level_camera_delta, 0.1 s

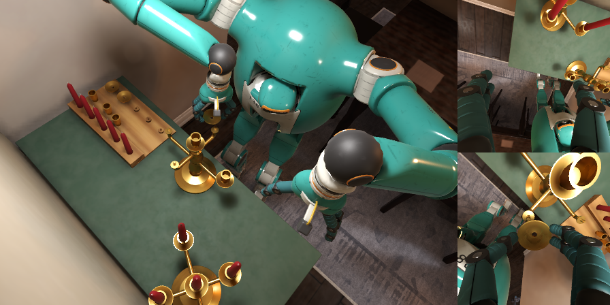R 25 761 531, -4 100 1, -100 -3 -9, 50, tips 0 -34 145, 12 33 146, -12 33 147. L 195 572 182, 0 100 0, -85 0 52, 126, tips 0 75 145, 12 -74 147, -12 -74 147. Base. Camera 1014, 9 88 47, 100 -10 0

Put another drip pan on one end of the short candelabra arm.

R502502495500500500485t500504499i500498500m500497499 B500500500
